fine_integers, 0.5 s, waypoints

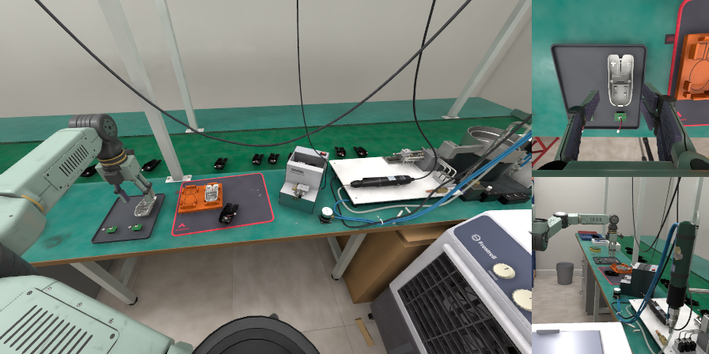R 724 355 34, 0 0 -100, 0 -100 0, 63. Base. Camera 239 -10 507, 75 -9 -66, -12 -99 0
72384,35514,3404,-31393,58,24,6342,0,0,0

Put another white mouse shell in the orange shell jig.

72445,35384,-170,-31386,54,1,6136,6,23,1
